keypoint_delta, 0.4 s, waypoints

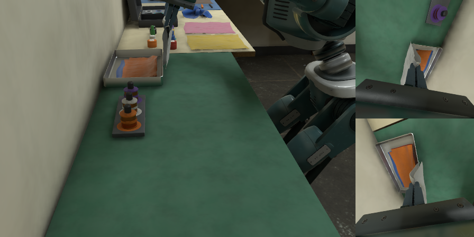R -39 251 1342, -28 94 -18, 96 29 5, 2. L -32 250 1141, -30 94 16, -95 -29 -5, 2. Base. Camera 449, -1 45 89, 100 1 0

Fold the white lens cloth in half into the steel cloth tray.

R451500528490495500480495499 L450500527491495501482494500 B500500500
